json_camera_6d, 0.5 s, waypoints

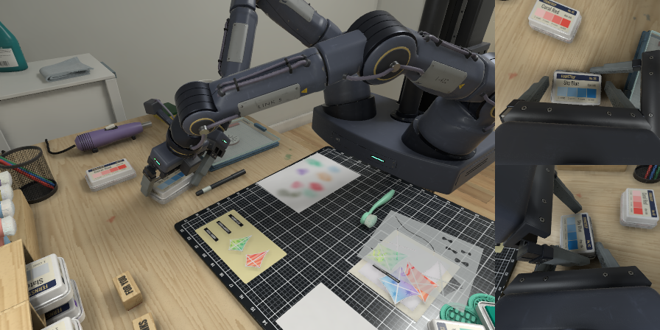R -146 21 713, -48 86 -16, -77 -33 55, 70. L -173 25 683, -41 53 75, 62 -45 65, 110. Camera 417, -3 -84 -54
{"right": {"position": [-0.146, 0.021, 0.713], "rotation": [-0.423, -0.383, -0.821, -0.770, -0.325, 0.548], "gripper": 0.070}, "left": {"position": [-0.173, 0.025, 0.683], "rotation": [-0.675, -0.723, 0.143, 0.615, -0.445, 0.650], "gripper": 0.110}}

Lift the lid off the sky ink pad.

{"right": {"position": [-0.146, 0.022, 0.714], "rotation": [-0.421, -0.380, -0.823, -0.771, -0.329, 0.546], "gripper": 0.060}, "left": {"position": [-0.173, 0.022, 0.682], "rotation": [-0.680, -0.720, 0.140, 0.610, -0.448, 0.654], "gripper": 0.085}}
